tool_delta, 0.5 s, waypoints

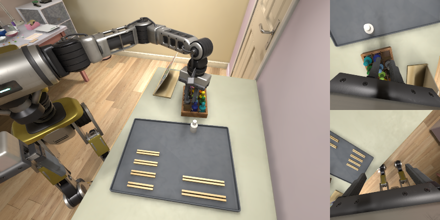R -268 293 69, 0 100 0, -79 0 -62, 110. L 90 453 464, -9 99 -6, -83 -4 56, 26. Base. Camera 560, -3 75 66, 100 4 0

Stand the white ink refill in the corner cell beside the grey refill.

R500500500 L564446510506492425500 B500500500
